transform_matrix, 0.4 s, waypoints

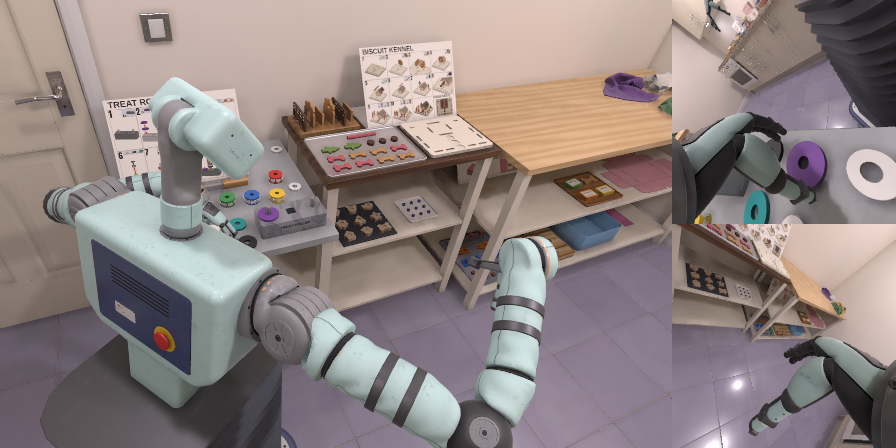R 430 -499 268, 0 0 -100, 100 0 0, 81, tips 13 -10 103, 18 89 104, 3 90 105. L 370 252 42, 0 -1 -100, -22 98 -1, 76, tips 13 5 104, 20 -83 105, 6 -83 105. Base. Camera -288 -478 942, 67 35 -65, 52 -85 8
right matrix: 0.000 1.000 -0.001 0.430 1.000 0.000 0.002 -0.499 0.002 -0.001 -1.000 0.268; gripper: 0.081; thumb: 0.013 -0.010 0.103; index: 0.018 0.089 0.104; middle: 0.003 0.090 0.105
left matrix: -0.977 -0.215 0.004 0.370 -0.215 0.976 -0.013 0.252 -0.001 -0.014 -1.000 0.042; gripper: 0.076; thumb: 0.013 0.005 0.104; index: 0.020 -0.083 0.105; middle: 0.006 -0.083 0.105
base: 0.000 0.000 0.000

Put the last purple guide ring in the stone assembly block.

right matrix: 0.001 1.000 -0.002 0.430 1.000 -0.001 0.002 -0.498 0.002 -0.002 -1.000 0.268
left matrix: -0.976 -0.216 0.002 0.370 -0.216 0.976 -0.009 0.252 0.000 -0.009 -1.000 0.012; index: 0.020 -0.084 0.105
